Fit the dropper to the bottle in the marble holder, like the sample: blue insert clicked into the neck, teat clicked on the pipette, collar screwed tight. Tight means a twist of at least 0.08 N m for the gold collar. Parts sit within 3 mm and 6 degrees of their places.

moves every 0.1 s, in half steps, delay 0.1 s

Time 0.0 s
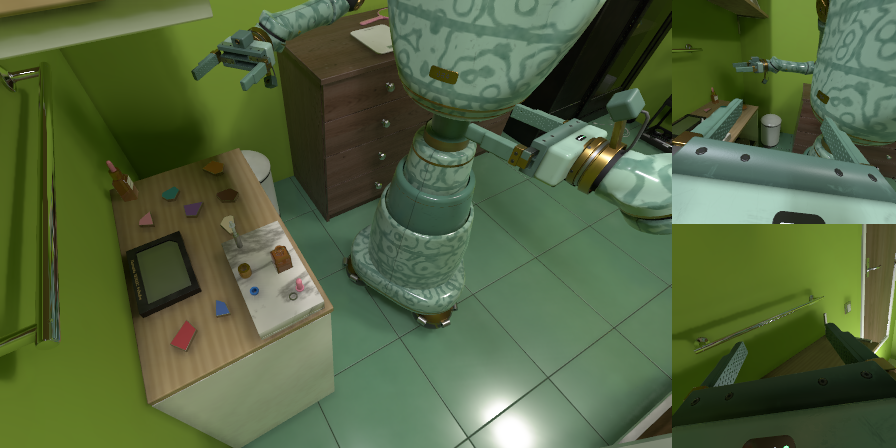C551 R441584414460507409591498460110e509577520 L560573362439507579579513560110e658560351

hold
B501501500
B505504500
B510507500
B515511500
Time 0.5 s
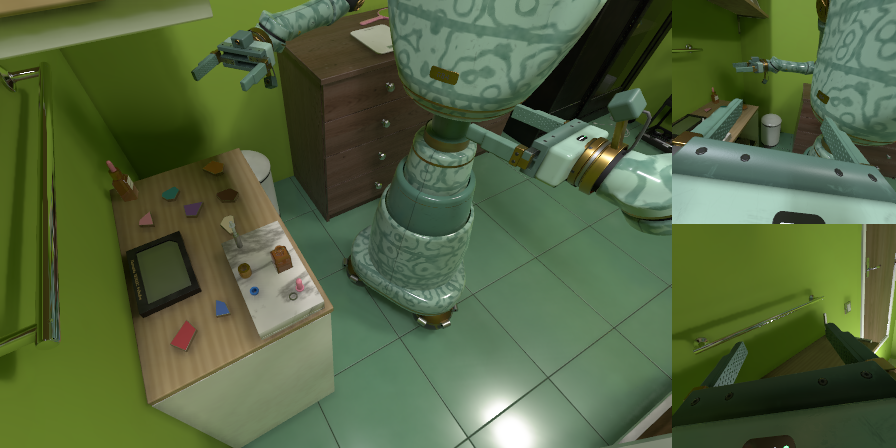C551 R441584412460507409591498460110e509577518 L560572360439507579579513560110e658560349

B519514500
B523518500
B526521500
B530523500
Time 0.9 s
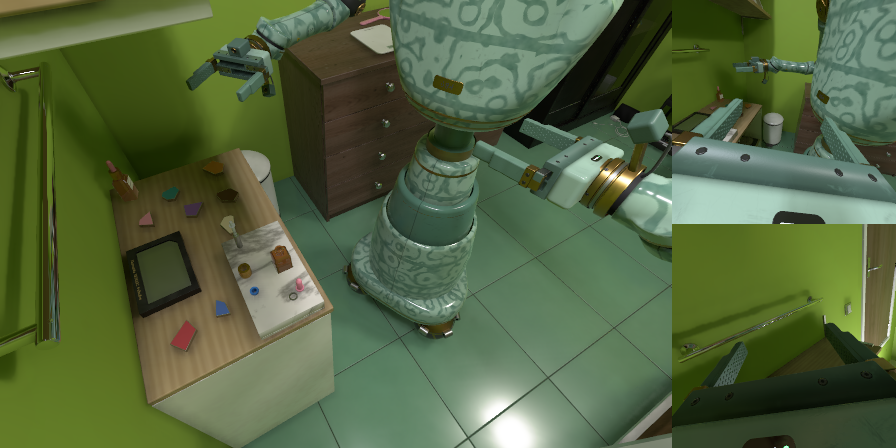C551 R441584402460507409591498460110e509577510 L560573350439507579579513560110e658560341

B533525500
B535527500
B536528500
B537528500
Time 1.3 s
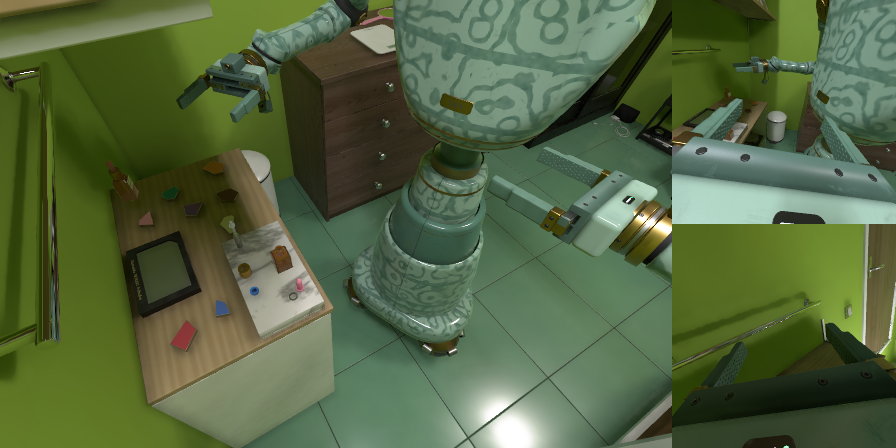C551 R441584382460507409591498460110e510577489 L560573330439507579579513560110e658560319

B537528500
B536528501
B535527501
B533525500
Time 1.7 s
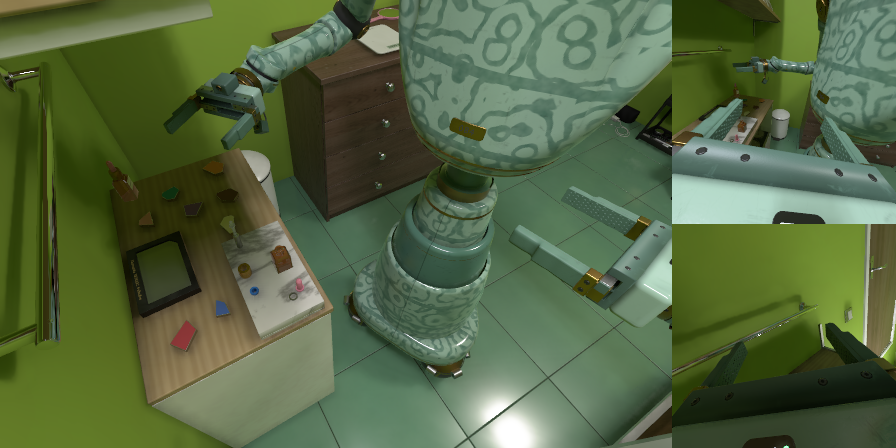C551 R442584365460507409592498460110e510577474 L561573313439507579579513560110e659560305

B530523500
B527521500
B524518500
B519515500
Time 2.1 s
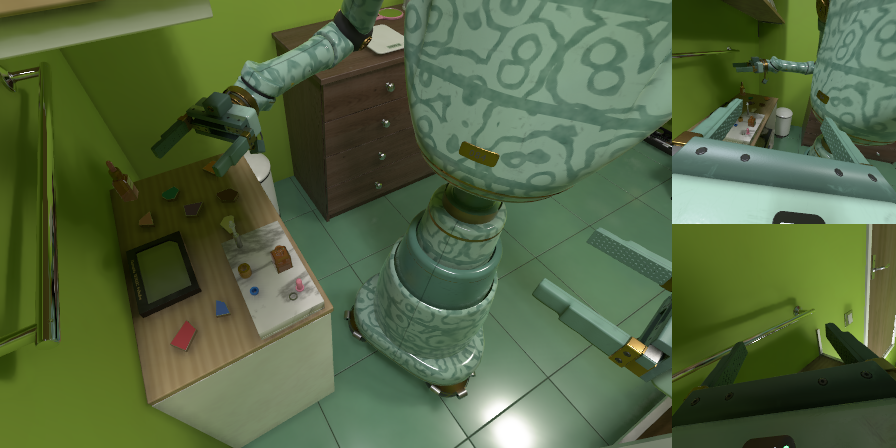C551 R442584350460507409592498460110e510577458 L561573298439507579579513560110e659560289

B514511500
B510507500
B505504500
hold
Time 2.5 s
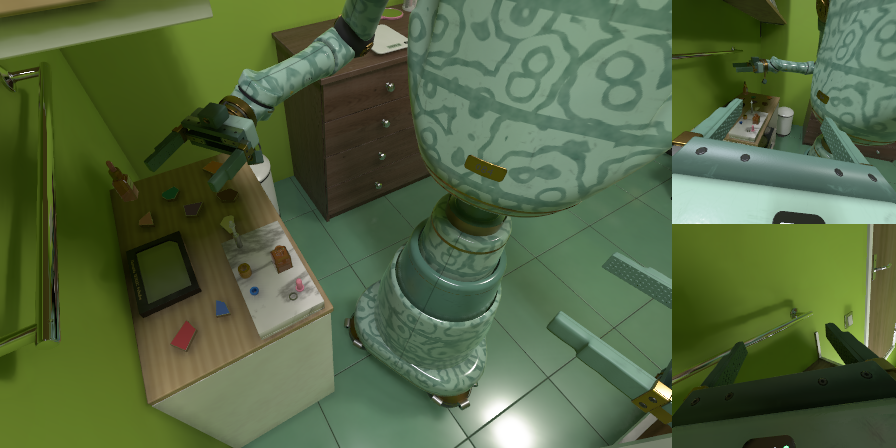C551 R442584343460507409592498460110e510577450 L561573291439507579579513560110e659560281

hold
hold
hold
hold
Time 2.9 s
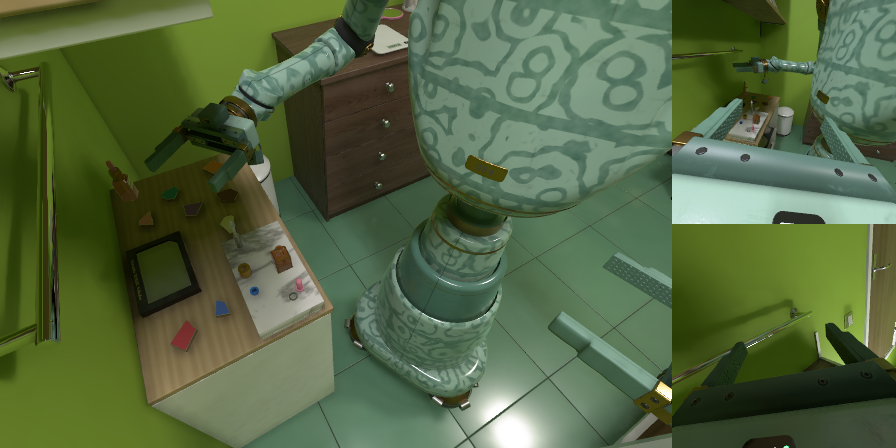C551 R442584343460507409592498460110e510577449 L561573291439507579579513560110e659560280

hold
hold
R506510494513488516460
R513524487528476533460
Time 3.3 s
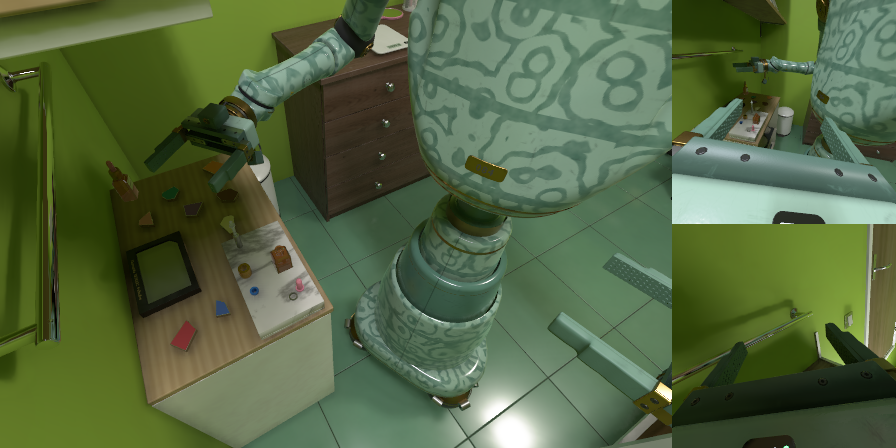C551 R443585343461507408592499460109e510577449 L561573291439507579579513560110e659560280

R521542480540462548460
R527556477544454556462
R529562478546446560500
R529566478549442564500
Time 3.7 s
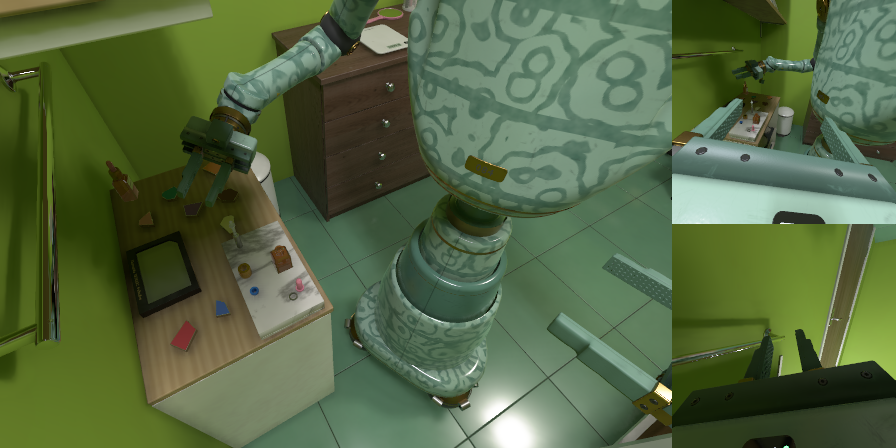C551 R447594339481523404591540492032e503576449 L561573291439507579579513560110e659560280

R527568482549436567500
R527568485546434567500e424478473
R525568488545430566500e429480462
R521568490542428562500e435484454
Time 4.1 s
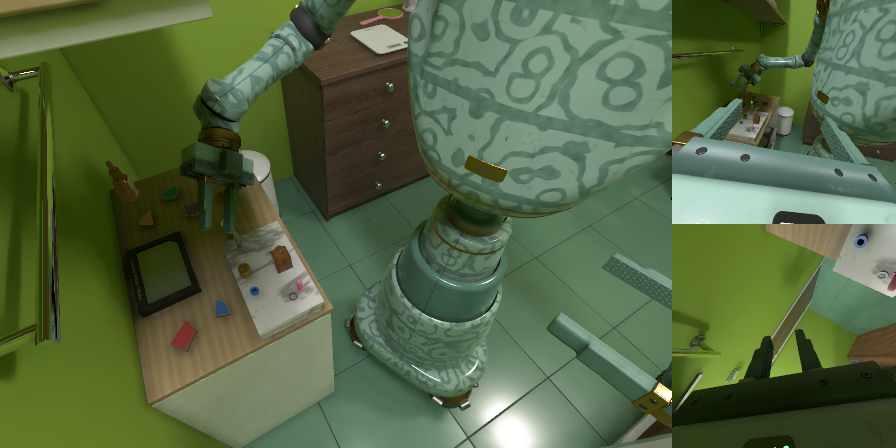C551 R453608335505552415554570546032e487571445 L561573291439507579579513560110e659560280

R517566492539426557500e442488447
R515568496536426553500e453498442
R514568497533426551500
R513568499533426548500
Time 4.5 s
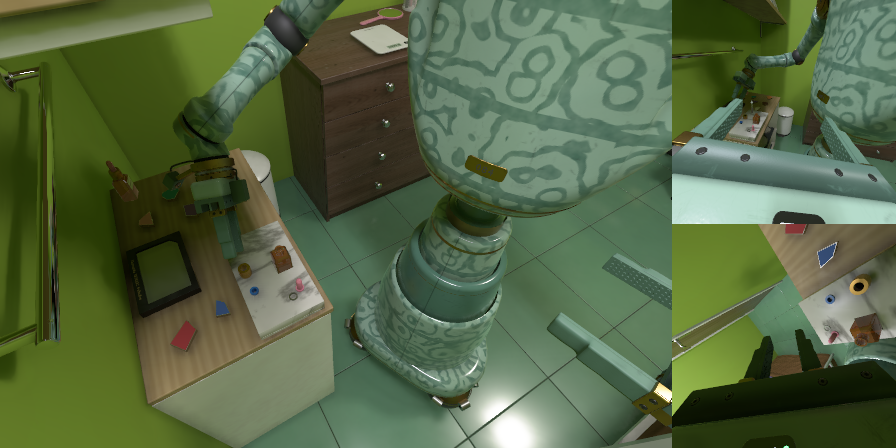C551 R456623333517577439491563577032e476569434 L561573291439507579579512560110e659560280

R510566499531426543500
R509566501531428540500
R505564503531430536500
R504562505531430533500
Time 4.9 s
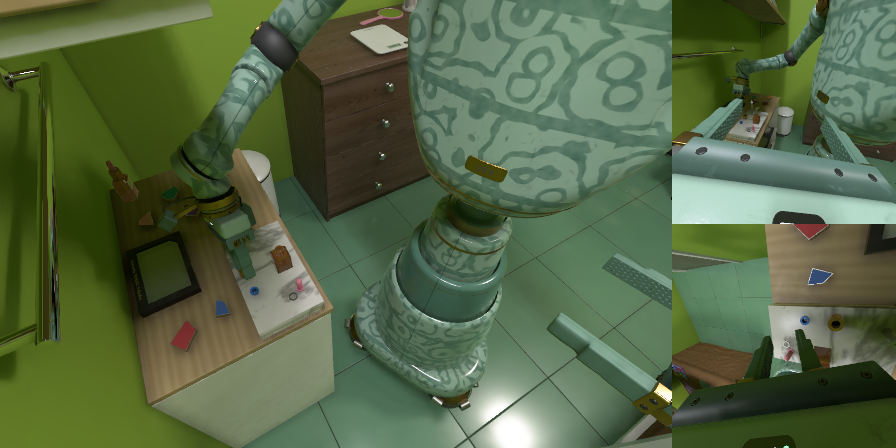C551 R458637333515593468435534568032e471571421 L561573291439507579579513560110e659560280

R499556504529434529500
R498548506528440526500
R498534506524452521500
R498522506519464515500
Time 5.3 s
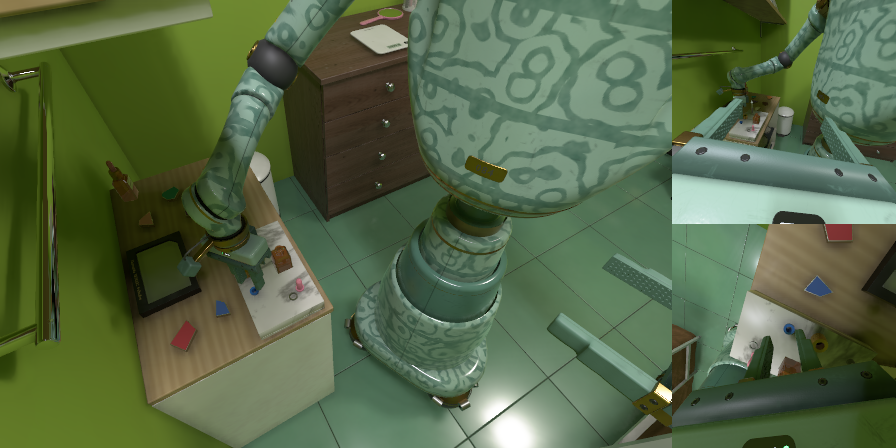C551 R458648334505600493407507535032e471574407 L561573291439507579579513560110e659560280

R498510503512480508500
hold
R500500500
hold
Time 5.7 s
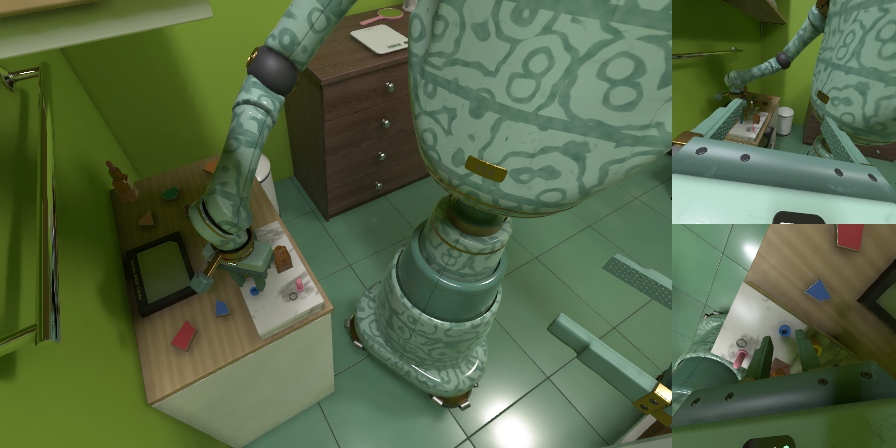C551 R457650335500600501403500523032e472574402 L561573291439507579579513560110e659560280

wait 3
R500518500
R499534502
R499536502
R499526502
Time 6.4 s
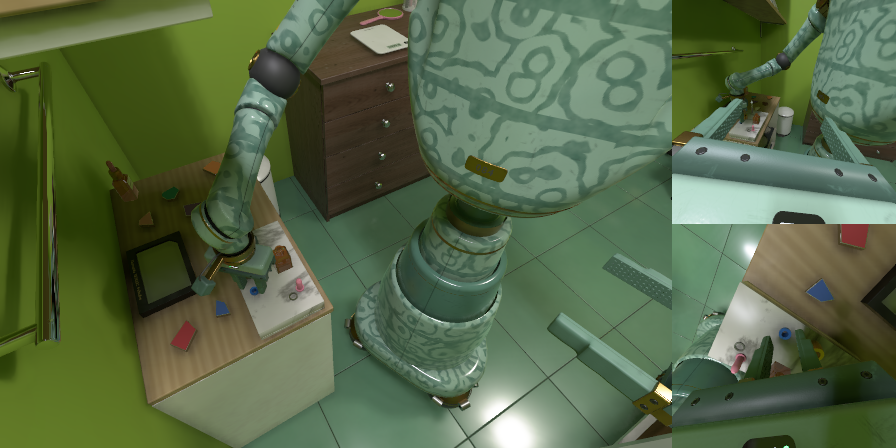C551 R457655335500600501403500524032e474576401 L561573291439507579579513560110e659560280

R499514502
hold
hold
R503500499500500500468
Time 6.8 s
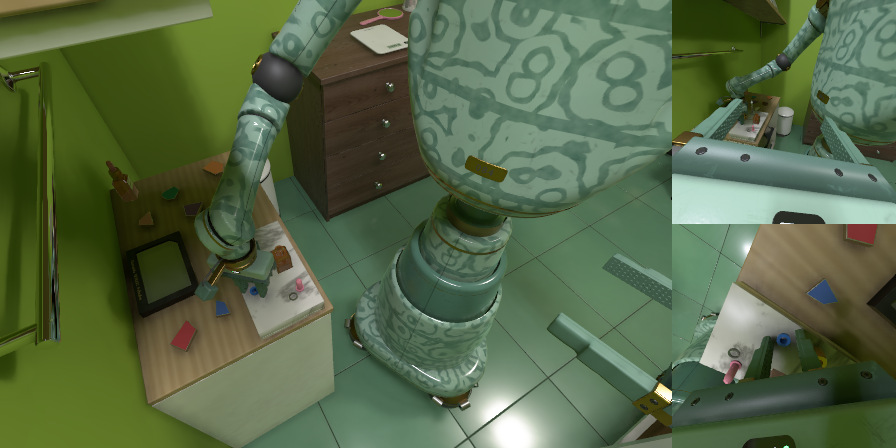C551 R457658335500600500403500524032e474576400 L561573291439507579579513560110e659560280

hold
R500500500
hold
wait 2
R506472509500504500500
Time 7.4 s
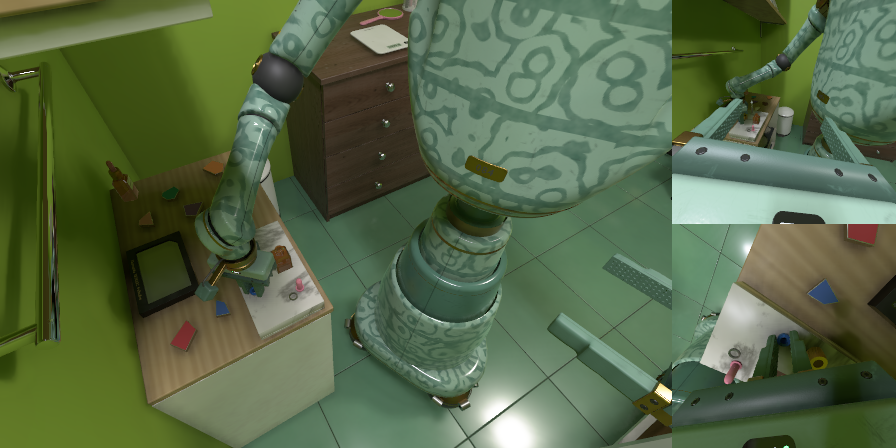C551 R457658335500600501403500524017e474576400 L561573291439507579579513560110e659560280

R515444520500510500500
R530430542500520500500
R542432560500528500500
R545436566500532500500
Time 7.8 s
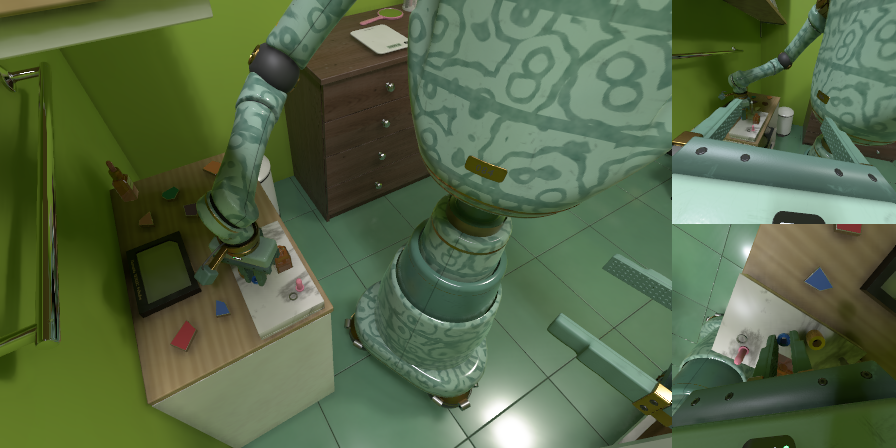C551 R461647340500600500406500533017e471573412 L561573291439507579579513560110e659560280

R540446558501530498500
R528472541501522498500
R518498524e507500522
R508506510501504498500
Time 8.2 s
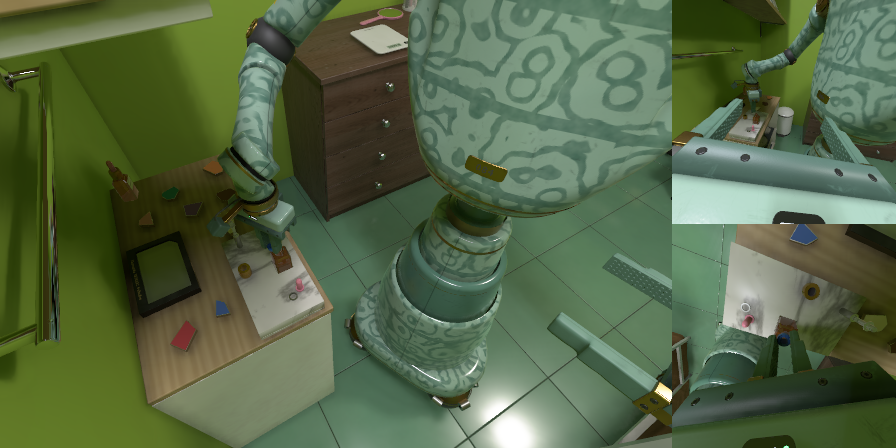C551 R468638350499600500413500549017e470569421 L561573291439507579579513560110e659560280

R502504504
hold
hold
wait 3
R503504507
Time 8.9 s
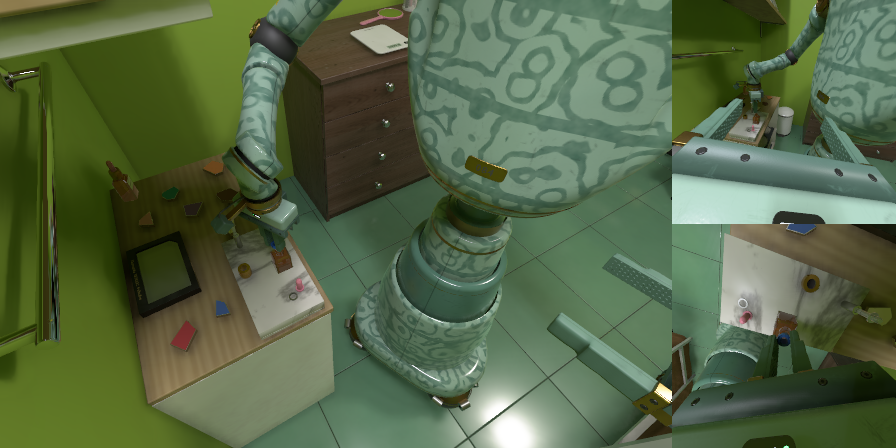C551 R469639351500600500414500550017e471570422 L561573291439507579579513560110e659560280

R507510512
R505512511
R502512504
R500510500
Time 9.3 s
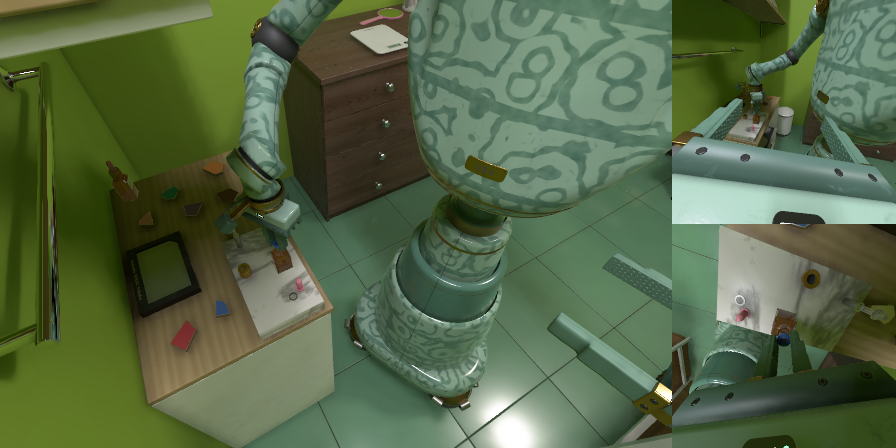C551 R470641353500600500414500550017e471570424 L561573291439507579579513560110e659560280

R500510500
R500512500
R502514501
hold
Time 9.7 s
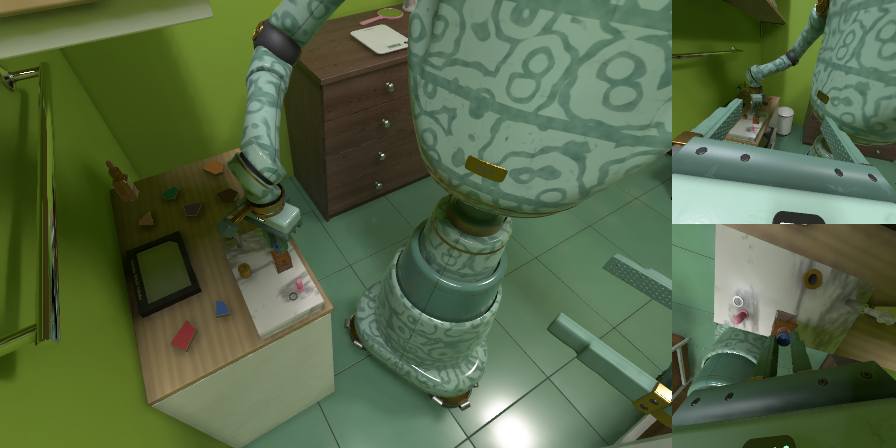C551 R470644353500600500414500550017e472571423 L561573291439507579579513560110e659560280

hold
hold
R499502502500500500510
hold
R500498500
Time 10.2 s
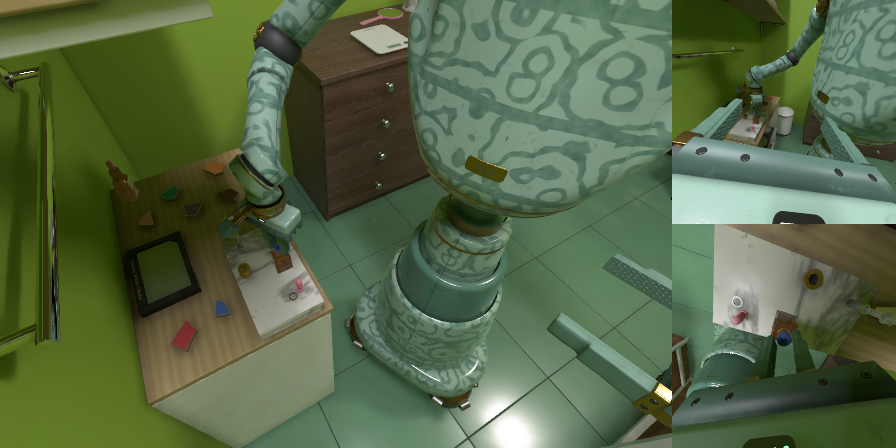C551 R470645353500600500413500550027e472571423 L561573291439507579579513560110e659560280

R501488498
R499480497
R498484499
hold
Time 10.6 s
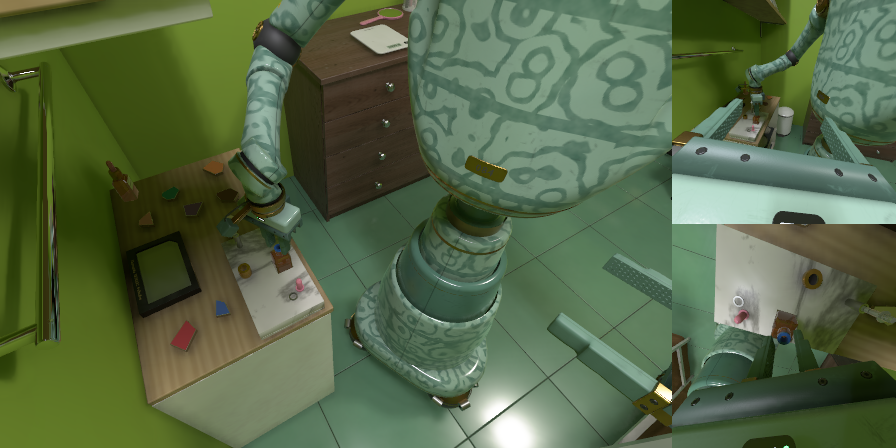C551 R470642353500600500414500550027e472571423 L561573291439507579579513560110e659560280

hold
R500500500500500500472
hold
hold
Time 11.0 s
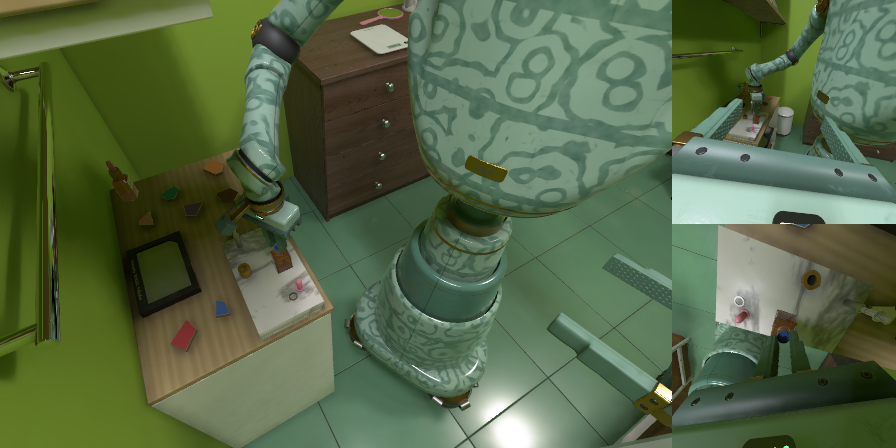C551 R469642353500600500414500550001e472571423 L561573291439507579579513560110e659560280

R502498501
R502500501
R502508501
R500514500
R500516500
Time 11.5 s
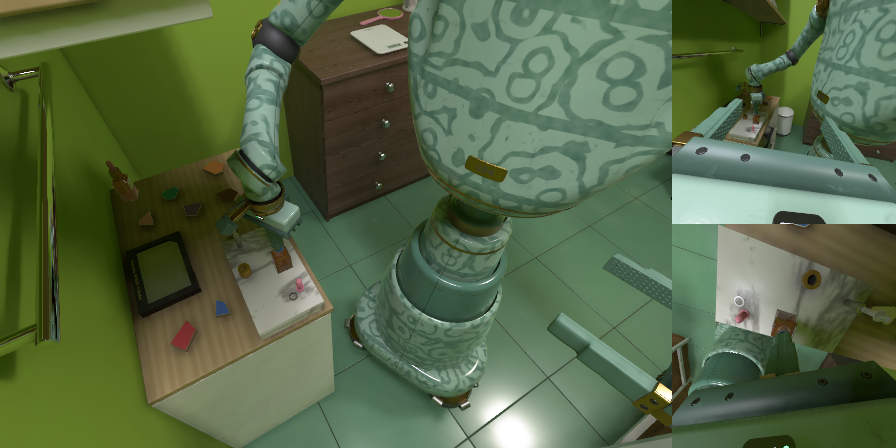C551 R470643353500600500414500550000e472571423 L561573291439507579579513560110e659560280

R499518502
R499524502
R499528502
hold
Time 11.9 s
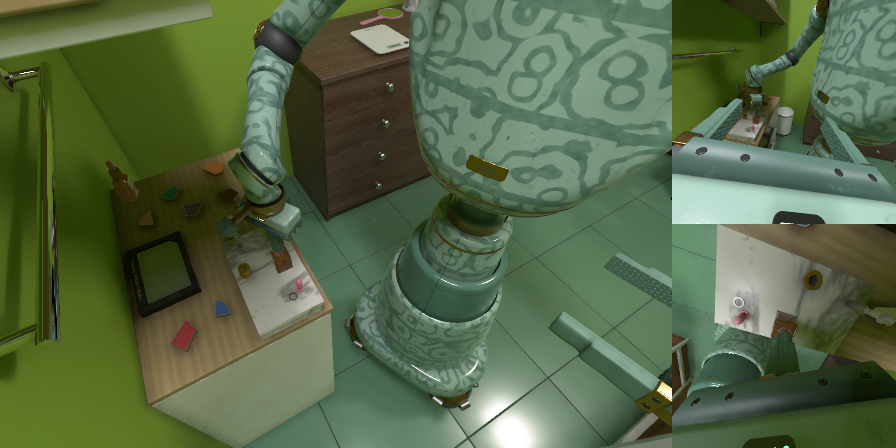C551 R470643353500600500413500550000e472571423 L562573291439507579579513560110e659560280

R501528503
hold
hold
R501512503
R499500504501500498527
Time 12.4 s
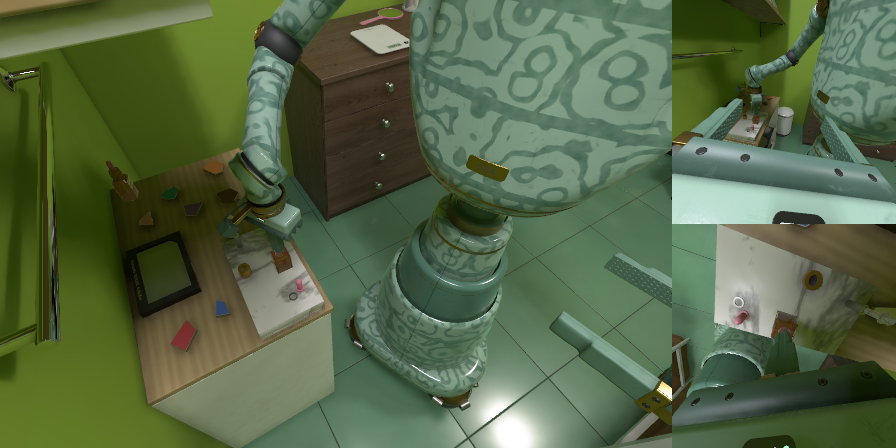C551 R470644353500600500413500550000e472571423 L562573291439507579579513560110e659560280

R501496503
R501494503
hold
R500498500
